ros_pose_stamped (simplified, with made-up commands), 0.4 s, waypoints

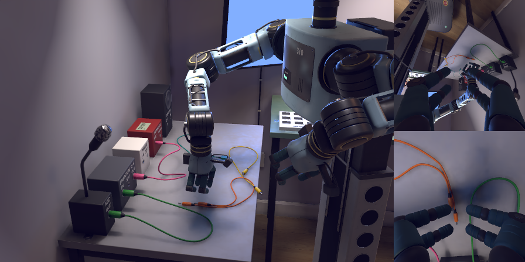R 384 8 65, -1 0 -100, 44 90 0, 20, tips 18 -19 107, 19 17 107, -19 18 107, -19 -18 107. L 248 313 294, 11 -66 -74, 99 17 0, 31, tips 19 24 131, 19 -23 131, -19 -23 131, -19 24 131. Base. Camera 556 1006 717, -14 -90 -41, -99 17 -2
right_pose: {position: {x: 0.3842, y: 0.0077, z: 0.0646}, orientation: {x: -0.228, y: -0.974, z: 0.001, w: 0.003}}
right_gripper: {position: 0.0199}
right_thumb: {thumb_x: 0.0185, thumb_y: -0.0189, thumb_z: 0.1073}
right_index: {index_x: 0.0186, index_y: 0.0172, index_z: 0.1068}
right_middle: {middle_x: -0.0186, middle_y: 0.0175, middle_z: 0.1070}
right_ring: {ring_x: -0.0186, ring_y: -0.0176, ring_z: 0.1069}
left_pose: {position: {x: 0.2481, y: 0.3129, z: 0.2944}, orientation: {x: 0.603, y: 0.713, z: -0.231, w: 0.274}}
left_gripper: {position: 0.0308}
left_thumb: {thumb_x: 0.0186, thumb_y: 0.0235, thumb_z: 0.1308}
left_index: {index_x: 0.0186, index_y: -0.0234, index_z: 0.1308}
left_middle: {middle_x: -0.0186, middle_y: -0.0232, middle_z: 0.1307}
left_ring: {ring_x: -0.0186, ring_y: 0.0235, ring_z: 0.1310}
base: {forward: 0.0000, left: 0.0000, turn_left: 0.000}

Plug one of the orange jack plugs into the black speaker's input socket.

right_pose: {position: {x: 0.4079, y: -0.0167, z: 0.0342}, orientation: {x: -0.209, y: -0.978, z: 0.001, w: -0.001}}
right_gripper: {position: 0.0246}
right_thumb: {thumb_x: 0.0185, thumb_y: -0.0203, thumb_z: 0.1092}
right_index: {index_x: 0.0186, index_y: 0.0207, index_z: 0.1088}
right_middle: {middle_x: -0.0186, middle_y: 0.0200, middle_z: 0.1090}
right_ring: {ring_x: -0.0186, ring_y: -0.0203, ring_z: 0.1091}
left_pose: {position: {x: 0.2480, y: 0.3134, z: 0.2943}, orientation: {x: 0.604, y: 0.713, z: -0.230, w: 0.274}}
left_gripper: {position: 0.0307}
left_thumb: {thumb_x: 0.0185, thumb_y: 0.0235, thumb_z: 0.1308}
left_index: {index_x: 0.0186, index_y: -0.0242, index_z: 0.1307}
left_middle: {middle_x: -0.0186, middle_y: -0.0240, middle_z: 0.1307}
left_ring: {ring_x: -0.0186, ring_y: 0.0243, ring_z: 0.1307}
base: {forward: -0.0001, left: 0.0000, turn_left: 0.000}
